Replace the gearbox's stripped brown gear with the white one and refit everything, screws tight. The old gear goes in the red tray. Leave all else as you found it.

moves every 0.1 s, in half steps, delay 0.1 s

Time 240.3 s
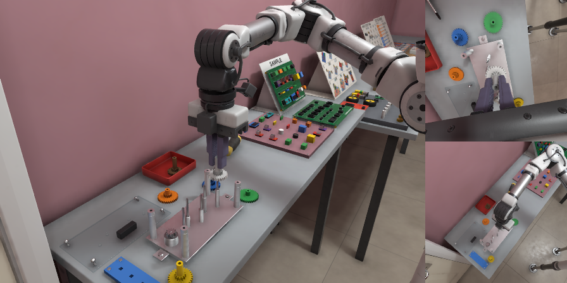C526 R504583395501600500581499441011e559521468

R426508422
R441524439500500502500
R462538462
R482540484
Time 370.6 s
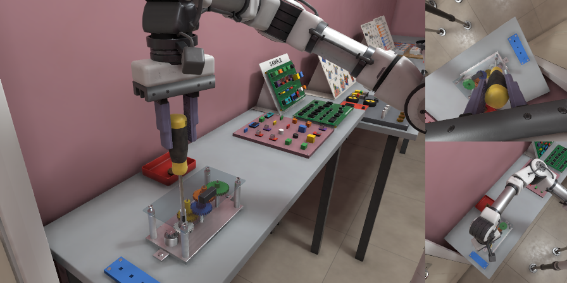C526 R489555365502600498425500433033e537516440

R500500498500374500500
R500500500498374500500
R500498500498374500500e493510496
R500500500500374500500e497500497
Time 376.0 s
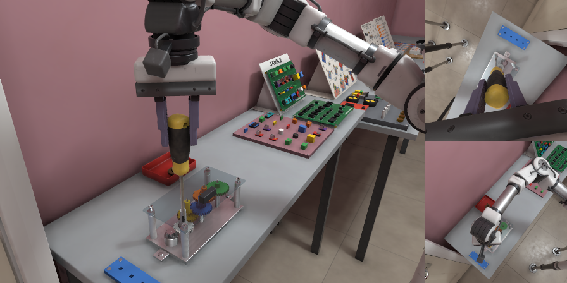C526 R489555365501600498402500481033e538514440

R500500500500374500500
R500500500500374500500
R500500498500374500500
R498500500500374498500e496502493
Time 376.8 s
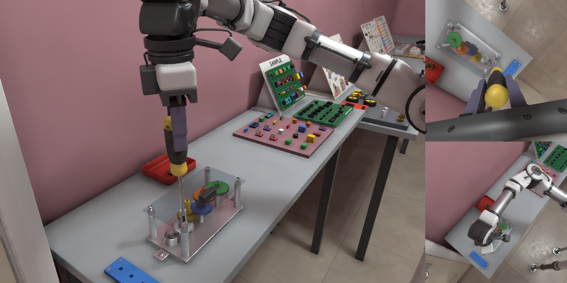C526 R489555364503600501535500406033e534521438

R502498500500374498500e502492500
R500500498500374498500e500498498
R500498500500374500500
R502500500498374499500e503500503
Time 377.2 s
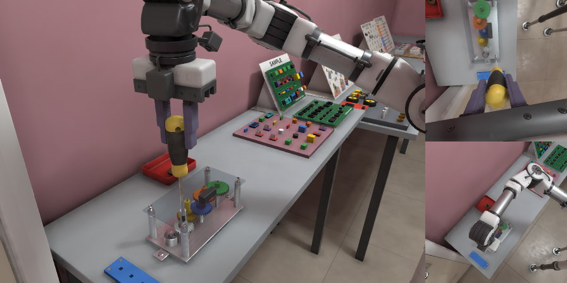C526 R489555364501600503590500456033e534520438

R502500500498374499500
R500500500500374500500e499506502
R500500500500374500500e503498505
R500500502500374500500
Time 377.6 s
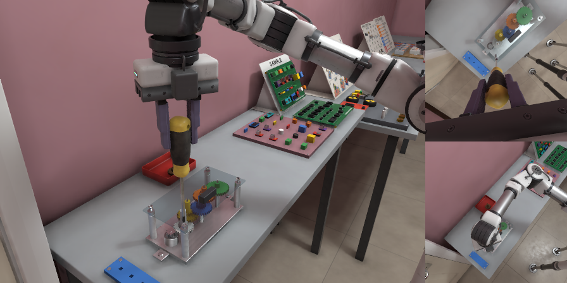C526 R489555364499600502587500550033e534522439

R502500501500374498500e503498505
R502500501500382498500e506496507
R500498500500422500500
R500498500
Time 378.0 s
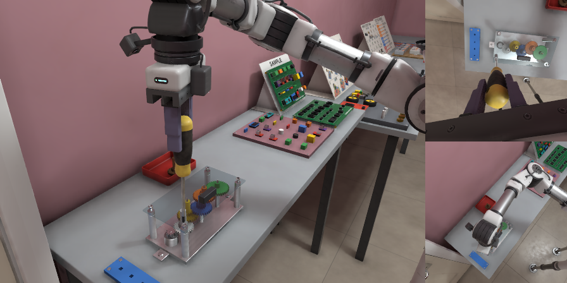C526 R489555364498600501520500598033e535521440

R500500500500494500500
hold
R500500500
R500500498
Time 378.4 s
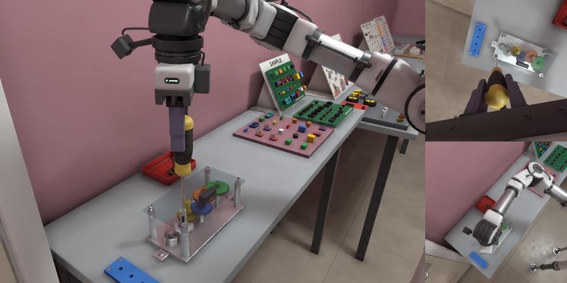C526 R489555365497600500505500600033e535521440

R500504498
R500510498
R500514500
R500512500500524500500
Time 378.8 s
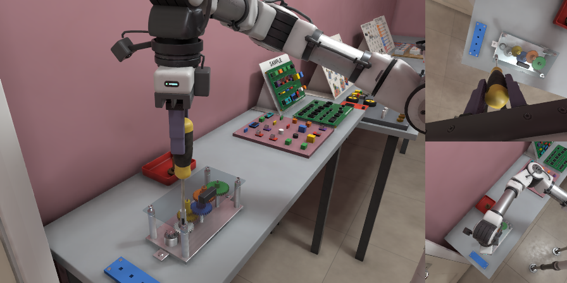C526 R489556364497600500505500600033e535521440

R500508500500568500500
R500506500500602500500
R498506500500618500500
R498506500500620500500
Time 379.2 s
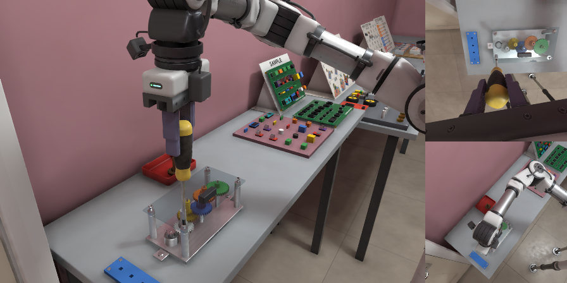C526 R489557364498600501551500586033e536519440

R498506500500620500500
R500506498500620502500e506476492
R500506498502620501500e501492496
R498506499500620502500
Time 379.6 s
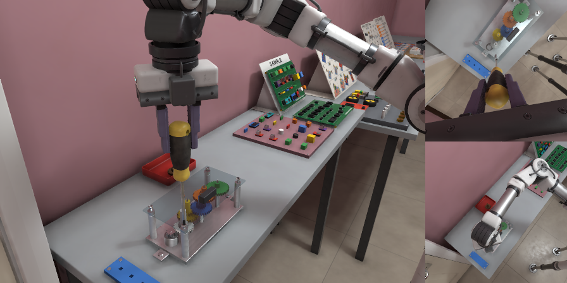C526 R489557364500600503598500521033e538513439

R498506500500620500500e500502500
R499506502500620502500e500502502
R498506500500620502500e499504502
R498506500500598500500e497510505
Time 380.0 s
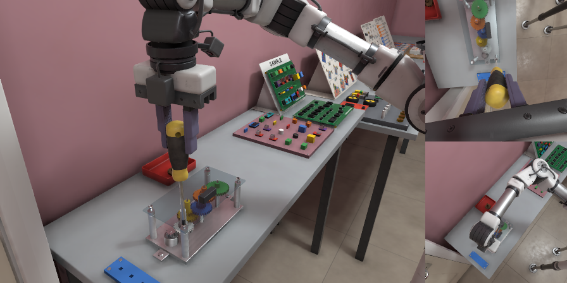C526 R489557364502600502583500444033e538512438

R498506500500556500500
R498506500
hold
hold
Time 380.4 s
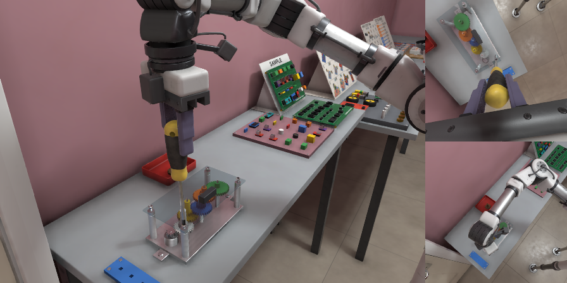C526 R489557364503600502560500420033e537513438

R499506502500542502500
R499506502500580502500e507492504
R499506502500604502500e502506508
R499506502500600502500
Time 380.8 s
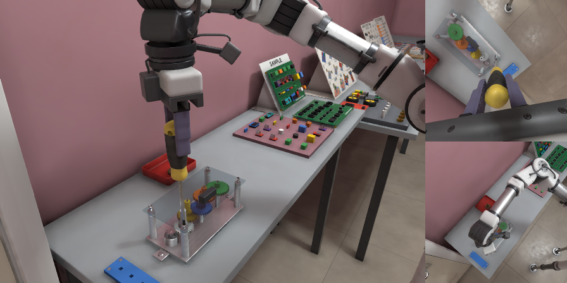C526 R489557364503600501532500405033e538512438

R499506502500568500500
R500506502500532500500
hold
hold
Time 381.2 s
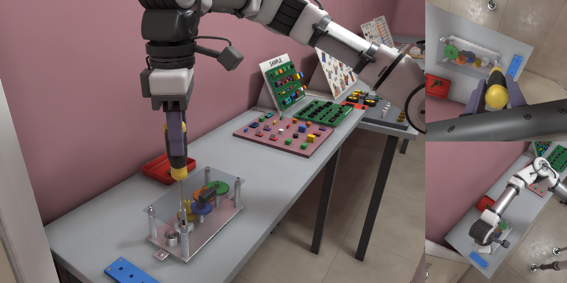C526 R489557364502600499496499400033e539512439

hold
R498496500502496500500
R498488500502480500500
R498480500502444500500
R499480502500408500500
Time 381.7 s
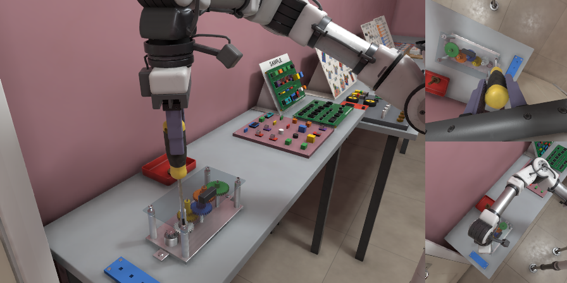C526 R488556365503600500505500400033e538512439

R493486504500388498500
R485490508500384498500
R483494513498384500500
R479498516498382500500
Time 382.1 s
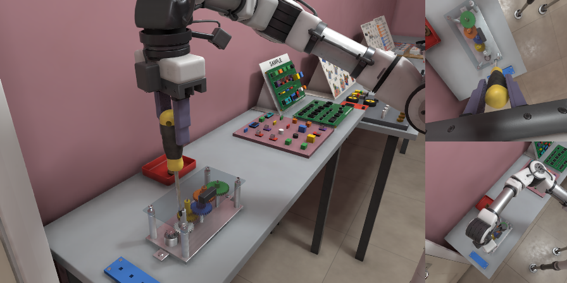C526 R487553366502600502572500431033e536516437

R476500519500382500500e492518502
R475500517500382498500e498504500
R476500519500384498500
R474500519500384500500
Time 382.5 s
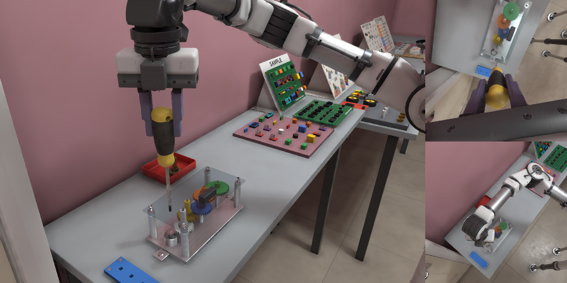C526 R482553369500600503600500505033e534519438

R474500519498384500500e503500505
R476500519500382500500e505494505
R476498520500384500500
R478500518500382498500e499508502
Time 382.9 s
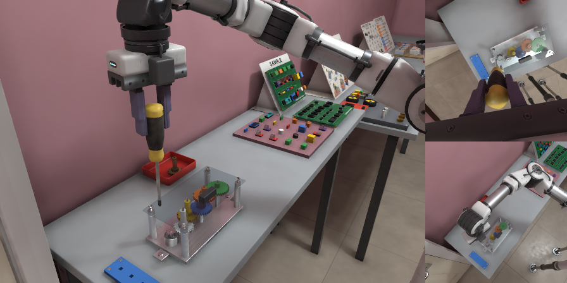C526 R477553373498600502566500575033e535520439

R478502518500384498500e503500503
R481502515500384500500e501502504
R486504510498384500500
R491510506498390500500
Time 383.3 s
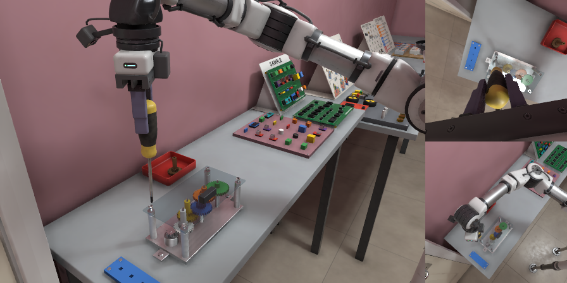C526 R473553376498600500502500600033e535521439

R497510503500426500500
hold
hold
hold
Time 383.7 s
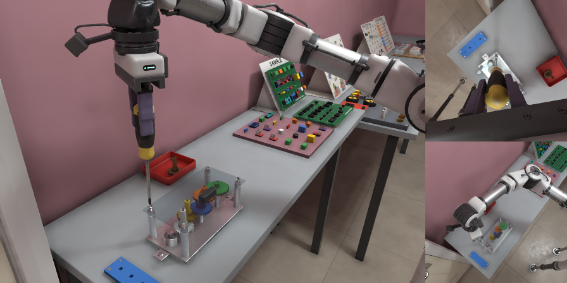C526 R472554377497600499452500587033e534524440

hold
R500502500
R501506498500498498500
R501510498
R500512498500508500500
R500508500500548500500
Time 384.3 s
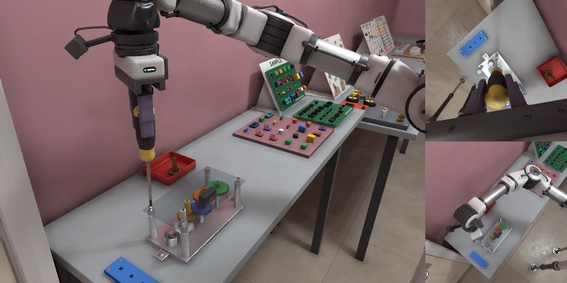C526 R472555376498600499451500587033e533525440

R500506500500592500500
R498506499500620500500
R498506499500626500500
R498506499500628500500
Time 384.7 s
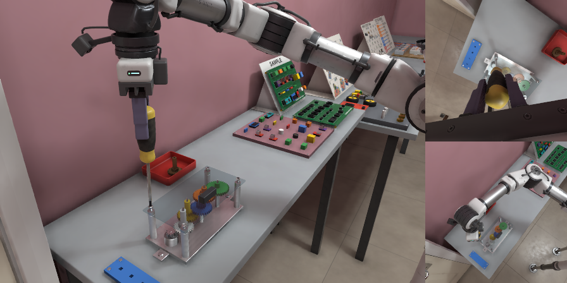C526 R472556376498600500500500600033e534522440

R500506498500628502500
R498506499500628502500
R498506500500626500500
R498504500500626500500
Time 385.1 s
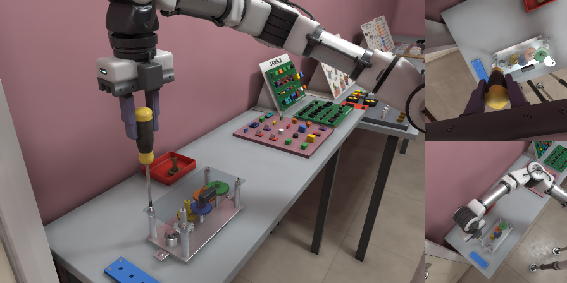C526 R472556376498600502577500564033e535518438

R498504500502626501500
R498504500502628500500
R498504500502628500500
R498504500502626501500
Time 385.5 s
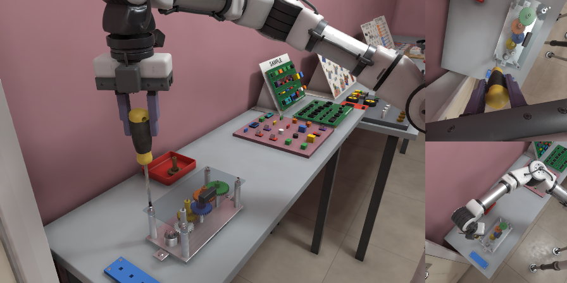C526 R472556376501600502599500483033e536514437

R500504500502626501500e501494498
R499504502502626500500
R499504502500626500500e500500502
R499504502502628500500e499506502
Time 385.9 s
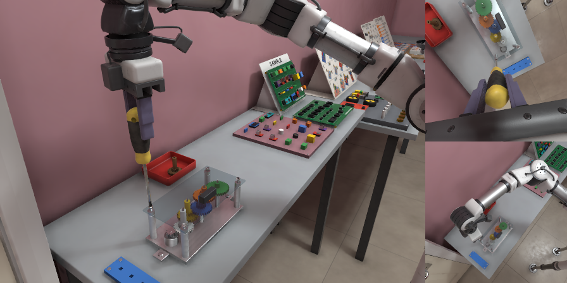C526 R472556376502600502560500420033e537512436

R500504502502628501500
R500504502502626500500e500508508
R500504502502626500500
R500504502502626500500e500510508
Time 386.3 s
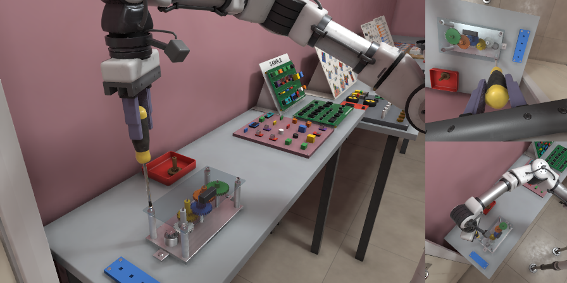C526 R472556377502600499467500405033e537512437

R500504502502626500500e502506508
R502504501502626500500e502508510
R502504501502626500500e504502507
R502504500502626500500
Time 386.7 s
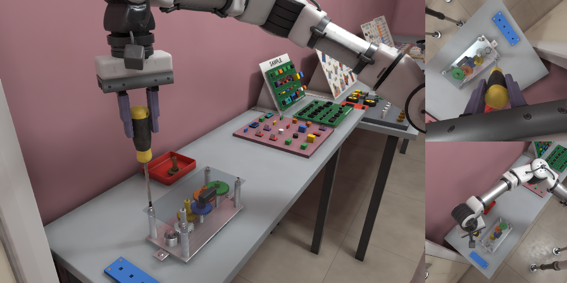C526 R472556377501600498407500463033e538513438

R500504500502618500500
R500504500500578500500
R500504500500534500500
hold
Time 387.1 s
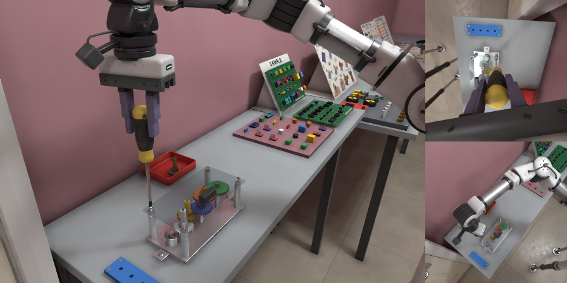C526 R472556377499600498407500537033e540510439

R500504500
hold
R500500500500496500500
R500492500500490498500
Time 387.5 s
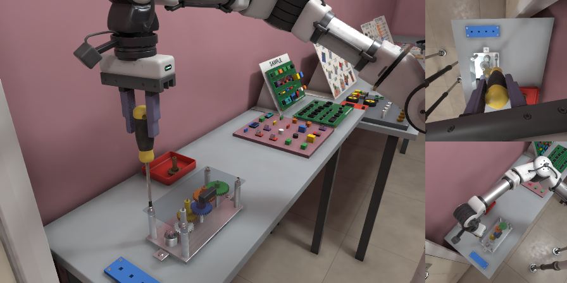C526 R472556377499600498408500540033e540509439

R500488500500462498500
R500488500500420500500
R498494500500388500500
R498498500498376500500
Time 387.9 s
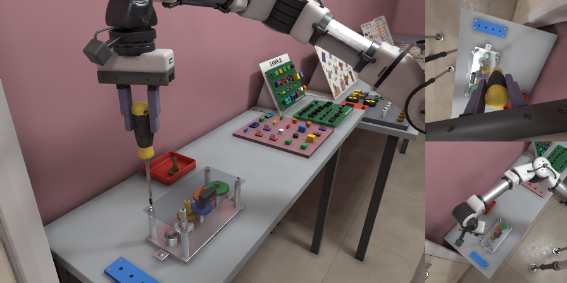C526 R472555377500600498401500515033e539511438

R498500499498376499500e484534500
R498500499498374500500
R498500499500374500500
R500500500500374500500
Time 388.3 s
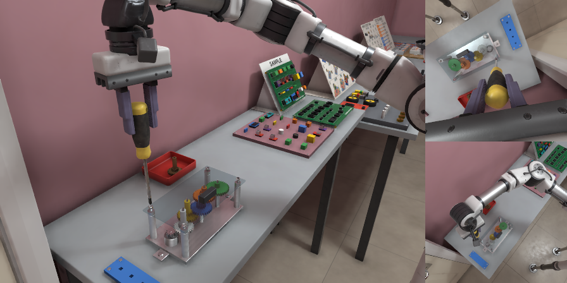C526 R471554377502600498432500427033e536517438

R500500500500374500500
R500500498498374500500
R500500498498374499500
R500500498500374498500e500506498
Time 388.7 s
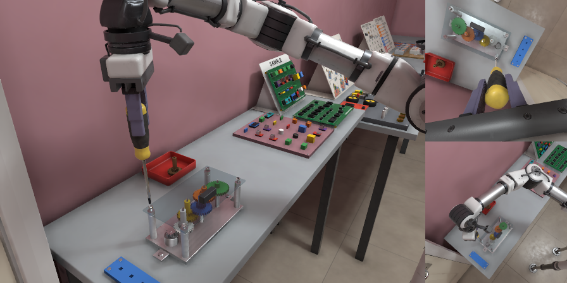C526 R471554377502600500512500401033e534520437

R502500500500374500500e502496500
R501498498498374500500
R502498500498374499500
R500500500500374498500e500500500
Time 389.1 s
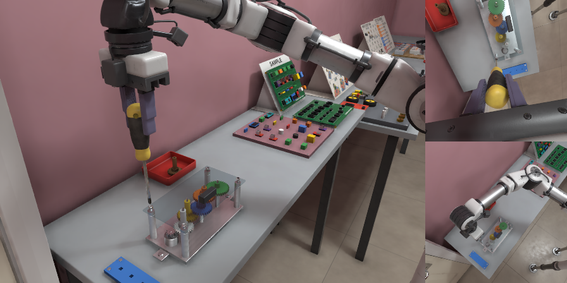C526 R472554376501600502583500445033e533521437

R500500500500374500500e505490503
R502500500498374500500
R502500500498374499500
R500500500500374498500e503502505
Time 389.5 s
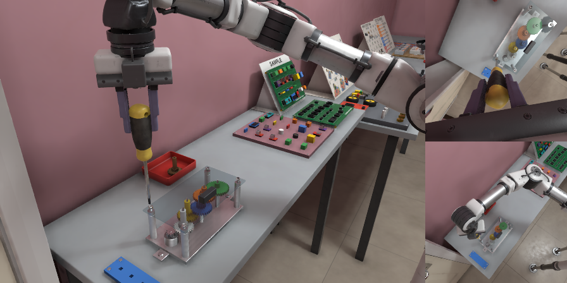C526 R472554376499600502596500528033e534521437

R500500500500374500500e505492505
R502498501500374500500
R502500501498400499500
R500500500500446498500
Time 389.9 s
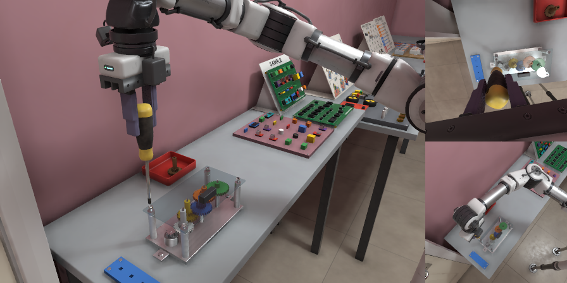C526 R472554376498600501541500591033e534521439

hold
hold
hold
R498504500
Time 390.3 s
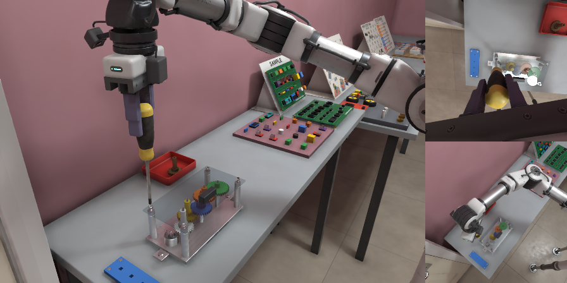C526 R472554376498600501529500596033e534522439

R498508500
R498510500
R500510500500506500500
R500508500500548502500
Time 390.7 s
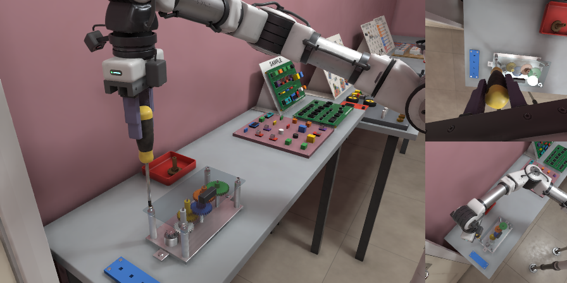C526 R472556376498600501529500596033e534523439

R500506500500594502500
R498504500500622502500
R498504500500628502500
R498504500502628501500
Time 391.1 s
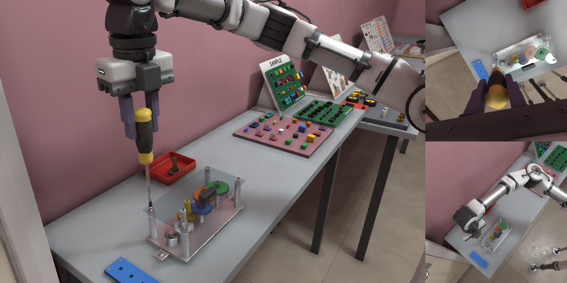C526 R472556376499600502580500561033e534521439

R498504500502628501500
R498504500502628501500
R498504500502628501500
R498504500502628501500
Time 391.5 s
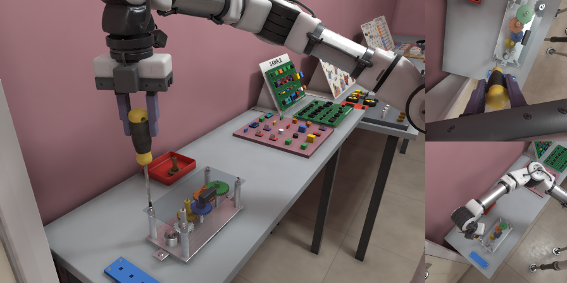C526 R472556376501600502597500478033e535517437

R499504502502630501500
R499504502502630501500
R499504502502628501500e506488500
R499504502502628501500e503498503
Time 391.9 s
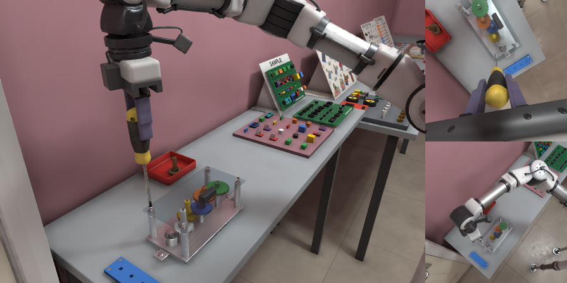C526 R471556376502600501545500411033e537513436

R499504502502628501500
R500504502502628501500e502504508
R500504502502628501500
R501504504502628501500e501510510
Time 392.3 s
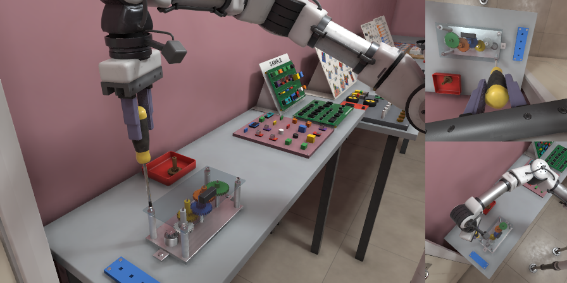C526 R472556377502600499460500408033e537512437

R501504504502630500500
R500504502502628500500e501512510
R500504502502628500500
R502504501502628500500e507490502
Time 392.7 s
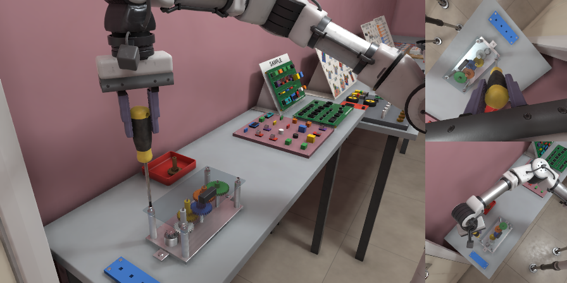C526 R472556377501600497404500473033e538512439

R502502501502620500500
R502496500502574500500
R500490500502516500500
R500488500502448500500
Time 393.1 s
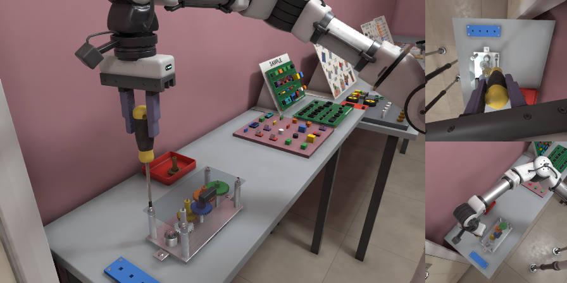C526 R472556377499600497407500537033e540509439

R500490500500402500500
R498496500498378499500
R498498499498376499500
R498500499500374500500
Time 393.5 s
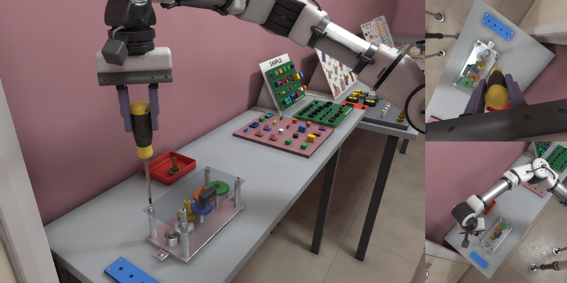C526 R472555377501600498404500473033e538512438

R500500498500374500500
R498500500498374500500
R500500500498374499500
R500500500500374500500
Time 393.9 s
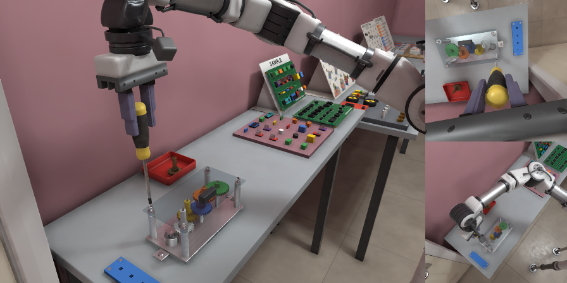C526 R471555377502600499458500409033e535517438

R500500498500374500500
R500500498500374500500
R500500498498374499500
R502500500498374499500
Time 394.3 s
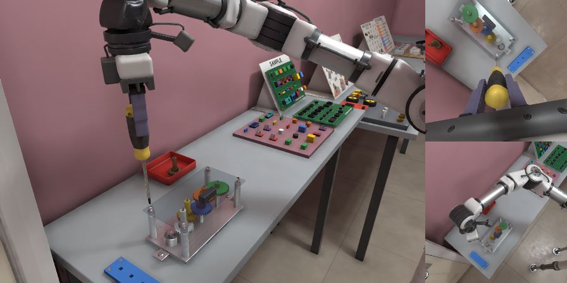C526 R471555377502600501543501410033e534521437

R502500500498374499500e502492501
R502500500500374500500
R500498500500374500500
R500500500498374499500
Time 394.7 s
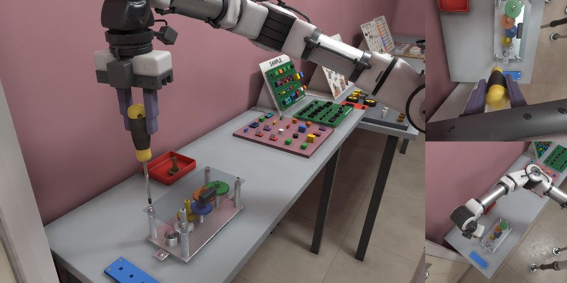C526 R472555376500600503597500474033e533521437

R500500500498374499500e506496507
R502500500498374500500
R502498500500374500500
R502500500500374498500
